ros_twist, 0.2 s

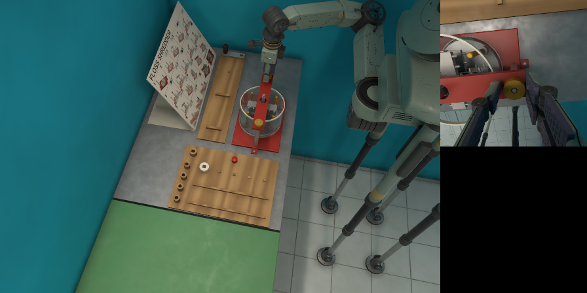R 570 -175 958, -1 0 -100, -10 -100 0, 36. Base. Camera 534 832 2009, 11 -52 -84, -98 -21 0

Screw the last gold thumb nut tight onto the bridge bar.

twist: {linear: {x: -0.005, y: -0.004, z: -0.001}, angular: {x: 0.00, y: 0.00, z: 2.11}}
gripper: {position: 0.036}
cmd_vel: {linear: {x: 0.000, y: 0.000}, angular: {z: 0.00}}
